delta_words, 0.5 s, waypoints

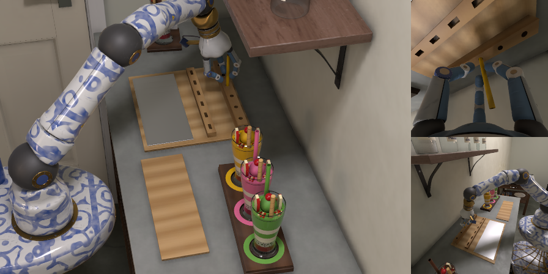R 59 1130 1526, 29 96 5, 73 -25 63, 22, tips 0 -19 147, 17 10 147, -16 9 147. Base. Camera 2053, 0 67 74, 100 0 0

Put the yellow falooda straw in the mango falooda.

R right 8 away 7 tipaway 0 close 11t500505498i495497499m506497499 B500500500
